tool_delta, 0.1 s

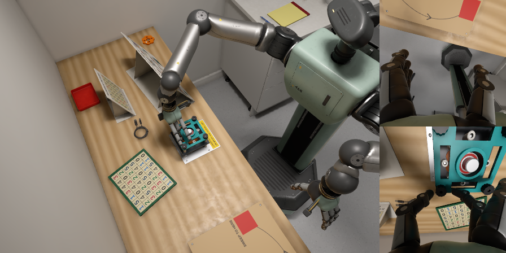R -114 1097 659, 3 100 -4, 54 -5 -84, 36, tips 0 -28 145, 23 103 129, 0 26 147, -23 103 129. L 368 944 258, 0 100 0, -61 0 80, 126, tips 0 76 145, 23 -74 147, 0 -74 147, -23 -74 147. Base. Camera 1222, -3 86 51, 100 4 0

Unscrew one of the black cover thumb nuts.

R499499500500497558501t500500500i500500500m500500500r500500500 L500500500
